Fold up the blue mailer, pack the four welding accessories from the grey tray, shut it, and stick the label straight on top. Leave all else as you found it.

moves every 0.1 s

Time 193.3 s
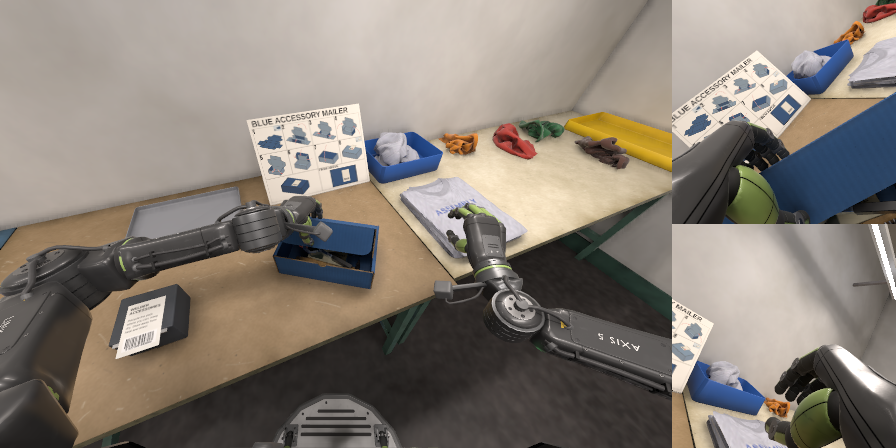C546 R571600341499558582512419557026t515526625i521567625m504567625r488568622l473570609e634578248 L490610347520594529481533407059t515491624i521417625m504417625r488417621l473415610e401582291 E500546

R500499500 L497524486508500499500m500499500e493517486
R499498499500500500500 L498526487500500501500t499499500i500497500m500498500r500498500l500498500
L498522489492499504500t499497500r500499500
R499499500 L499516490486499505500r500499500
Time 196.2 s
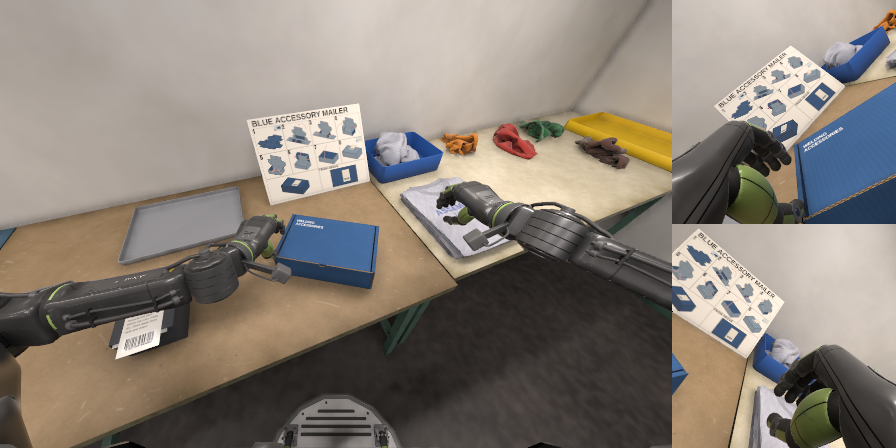C546 R569599351489589545474454585018t515531624i521564625m504564625r488565622l473567609e635567254 L466614340510588547489548413040t515480624i521426625m504424625r488425621l473423609e385582272 E500546

R497497512485489495500t500503500i500498500m501500500r500499500 L466499497518495500500t500498500i500501500
R497497511486489495500t500500501m500498500r500499500 L466500497517496500500t500492499i500505500m500503499r500504500l500504500
R496497511486488495500t500503499i500497499m500499500r500499500 L466499498517495500500t500500501m500505500r500503500
R496498510487489495500t500499500i500501500m500501500 L466499498517495500500t500498500i500504500r500504500l500504500
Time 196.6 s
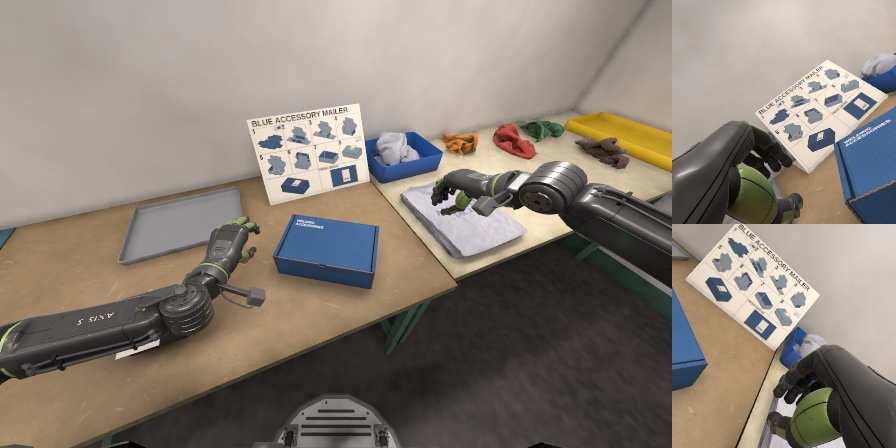C546 R568599356490597523457475587015t515532624i521562625m504563625r488563622l473566609e631566265 L451613340506573568495569427030t515473624i521430625m504426625r488429621l473427609e378580258 E500546

R497498506492493497500i500501500m500499500 L466500498518495500500i500503500m500504500r500503500
Ri500501501 L469500498517496500500t500501500i500499500m500502500
L482499497510498500500t500495499i500502500
L494498498504499500500t500499500i500501500m500503500
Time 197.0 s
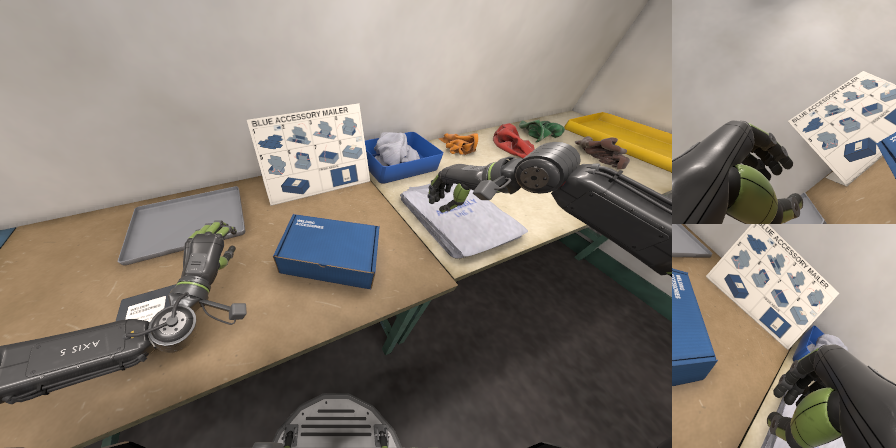C546 R568599358491598515451483585016t515532624i521563626m504562625r488563622l473566609e629566270 L439613340502556583499583444028t515474624i521431625m504430625r488432621l473430609e376579250 E500546

Lt500496500i500503500m500501500
Lt500502501i500500501m500502500
Li500499500
Li500499500
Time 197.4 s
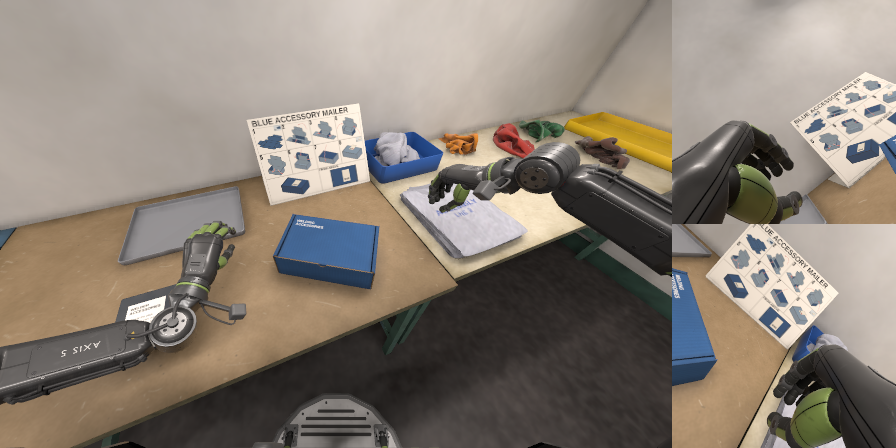C546 R568599358491598515451482585016t515532624i521562626m504562625r488563622l473566609e629566270 L439613340502556583499583444026t515473625i521433626m504432625r488432621l473430609e376579250 E500546

Lt500501500
R501499498
hold
hold
hold
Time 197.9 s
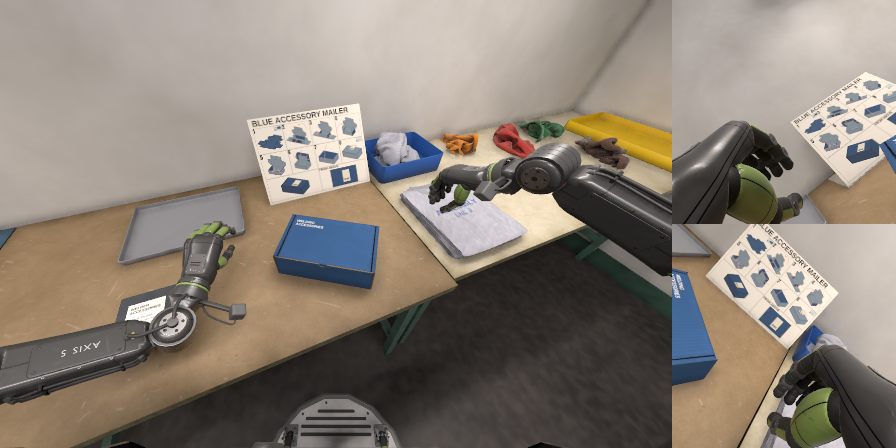C546 R568599357491598515451482585016t515532624i521562626m504562625r488563622l473566609e629566269 L439613340502556583499583444026t515474625i521432625m504432625r488432621l473430609e376579250 E500546

B497500504
B489499516
R500498498 B477497532
B466495547
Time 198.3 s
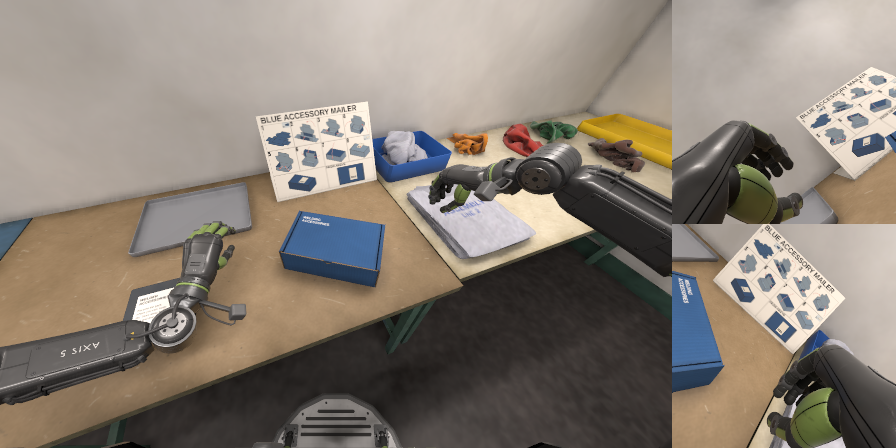C547 R568599356491599515451483585016t515532624i521562626m504562625r488563622l473566609e630566267 L439613339502556583499583444026t515474625i521432625m504432625r488432621l473430609e376579248 E500546

B458494559
B453493566
B451492568
B454492564
